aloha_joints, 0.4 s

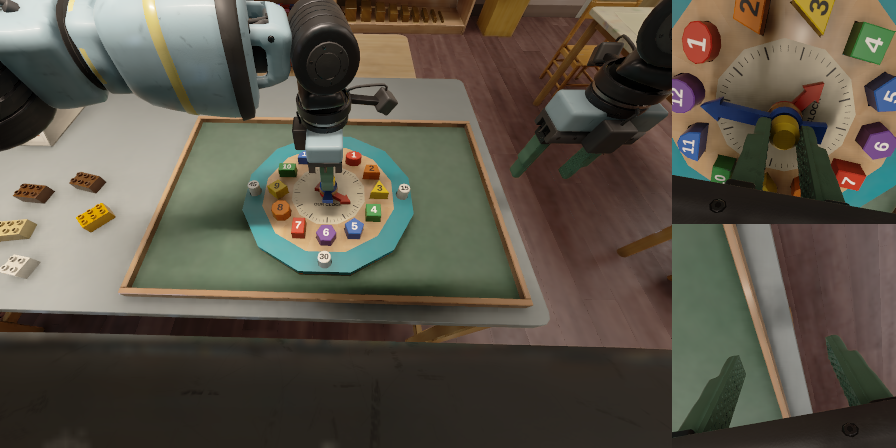R joints 119 60 -77 107 90 -100 47, 504 -326 109, 1 -1 -100, 0 -100 1, 70. L joints 131 16 -97 93 96 -84 -12, 508 24 74, 1 0 -100, -100 -3 -1, 23. Torso joints 298. Base. Head 1 60. Camera 210 2 422, 50 1 -86, 2 -100 0
[2.285, 0.278, -1.700, 1.624, 1.678, -1.466, -0.208, 0.21, 2.082, 1.042, -1.336, 1.859, 1.568, -1.739, 0.816, 0.63, 0.298, 0.000, 0.000, 0.000, 0.024, 1.047]

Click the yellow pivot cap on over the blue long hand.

[2.288, 0.274, -1.707, 1.622, 1.687, -1.467, -0.209, 0.12, 2.084, 1.041, -1.334, 1.858, 1.569, -1.742, 0.815, 0.63, 0.297, 0.000, 0.000, 0.000, 0.024, 1.047]
